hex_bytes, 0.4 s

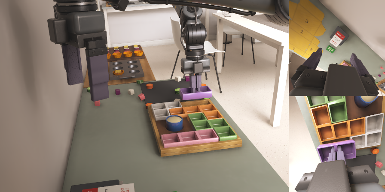R 161 433 979, 1 99 -10, -99 0 -11, 7. L -113 180 462, -3 100 -6, -57 3 82, 94. Base. Camera 517, -3 41 91, 100 7 0

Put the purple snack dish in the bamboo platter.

7FB7F48BF7FF8027F2F31800800800800800800000800800800
